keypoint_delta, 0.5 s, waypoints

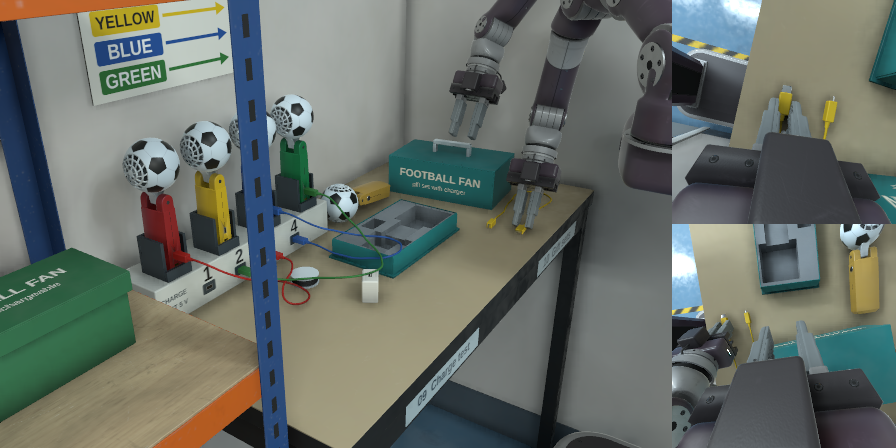R 260 378 1315, -31 86 -41, -83 -3 56, 32. L 369 535 1195, -26 86 -43, -86 0 51, 15. Base. Camera 553, -1 41 91, 100 2 0

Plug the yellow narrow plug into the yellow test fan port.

R500500499500499501500499501 L500482497512499491487499506 B500500500
